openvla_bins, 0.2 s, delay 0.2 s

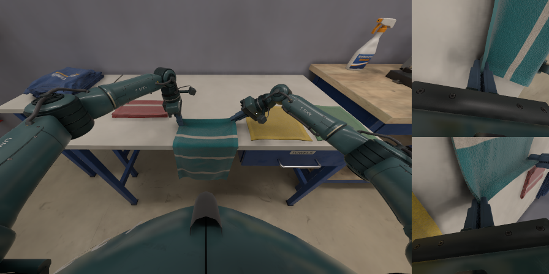R 129 -84 631, -68 33 66, -73 -35 -58, 4. L -115 -67 634, 14 69 71, 6 71 -70, 3. Base. Head 0 46. Camera 1253, 0 -70 -72

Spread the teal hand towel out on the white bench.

128 128 128 128 128 128 14 128 128 128 128 128 128 0 133 128 128 128 128
